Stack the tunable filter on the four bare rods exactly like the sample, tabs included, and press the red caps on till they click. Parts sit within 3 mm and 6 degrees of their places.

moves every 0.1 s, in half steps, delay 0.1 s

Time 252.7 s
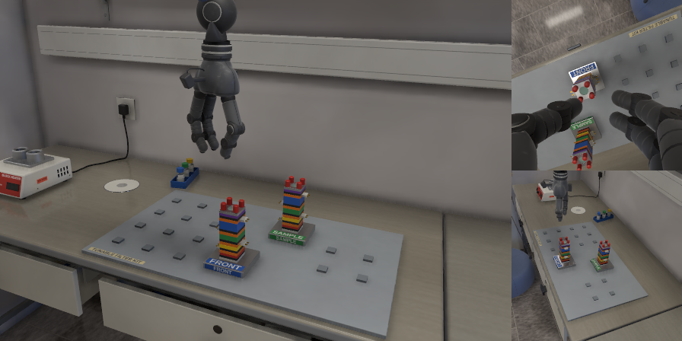C520 R477564465499600501433498574035t500470677i515528678m485528678e438467364

hold
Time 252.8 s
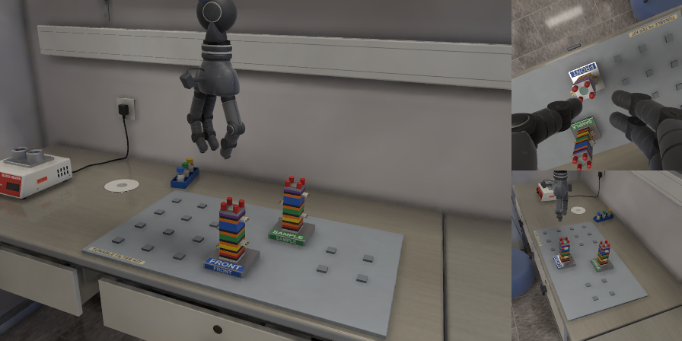C520 R477564465499600501433498574035t500470677i515528678m485528678e438467364

done
